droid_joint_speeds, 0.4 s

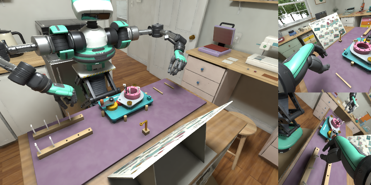R joints 117 79 -107 100 129 -78 -72, 424 -312 124, 1 0 -100, 2 100 0, 3, tips 15 34 125, 16 60 125, 6 43 74, -10 40 66, -21 39 59. L joints 117 78 -106 102 126 -44 -10, 519 253 177, 1 -47 -88, -88 41 -23, 31, tips 15 -24 124, 23 -69 125, 6 -70 125, -10 -40 66, -22 -39 60. Torso joints 227. Base. Camera 1005 -380 558, -64 52 -57, 61 79 4

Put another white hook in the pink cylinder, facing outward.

[-0.05, 0.01, -0.01, -0.03, 0.00, 0.00, -0.11, 0.97, 0.000, 0.000, 0.000, 0.000, 0.000, 0.000, 0.000, 0.000, 0.000, 0.000, 0.000, 0.000, 0.000, 0.000, 0.000, 0.00, 0.00, 0.00, 0.00, 0.00, 0.00, 0.00, 0.68, 0.000, 0.000, 0.000, 0.000, 0.000, 0.000, 0.000, 0.000, 0.000, 0.000, 0.000, 0.000, 0.000, 0.000, 0.000, 0.000, 0.000, 0.000, 0.000]
